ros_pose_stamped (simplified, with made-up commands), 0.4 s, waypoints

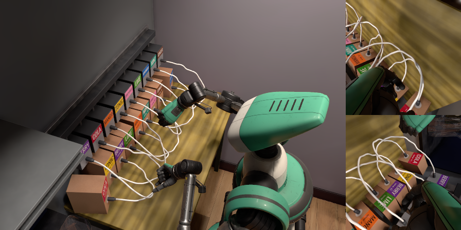R 485 -196 319, 64 -45 -62, 25 89 -38, 29, tips 15 17 125, 15 77 126, 6 43 74, -10 40 66, -22 39 59. L 430 71 180, 67 46 -58, -15 85 51, 29, tips 15 -16 124, 15 -77 126, 6 -44 74, -10 -40 66, -22 -39 60. Base. Camera 156 761 1264, 21 -70 -68, -96 -29 0
right_pose: {position: {x: 0.4847, y: -0.1962, z: 0.3194}, orientation: {x: 0.045, y: 0.899, z: -0.229, w: 0.370}}
right_gripper: {position: 0.0286}
right_thumb: {thumb_x: 0.0148, thumb_y: 0.0168, thumb_z: 0.1246}
right_index: {index_x: 0.0151, index_y: 0.0774, index_z: 0.1258}
right_middle: {middle_x: 0.0057, middle_y: 0.0435, middle_z: 0.0740}
right_ring: {ring_x: -0.0099, ring_y: 0.0405, ring_z: 0.0659}
right_little: {little_x: -0.0216, little_y: 0.0392, little_z: 0.0591}
left_pose: {position: {x: 0.4299, y: 0.0711, z: 0.1799}, orientation: {x: 0.030, y: 0.887, z: 0.274, w: 0.371}}
left_gripper: {position: 0.0290}
left_thumb: {thumb_x: 0.0146, thumb_y: -0.0163, thumb_z: 0.1243}
left_index: {index_x: 0.0149, index_y: -0.0769, index_z: 0.1257}
left_middle: {middle_x: 0.0061, middle_y: -0.0436, middle_z: 0.0743}
left_ring: {ring_x: -0.0096, ring_y: -0.0398, ring_z: 0.0655}
left_little: {little_x: -0.0215, little_y: -0.0388, little_z: 0.0597}
base: {forward: 0.0000, left: 0.0000, turn_left: 0.000}

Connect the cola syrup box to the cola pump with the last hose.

finished: true
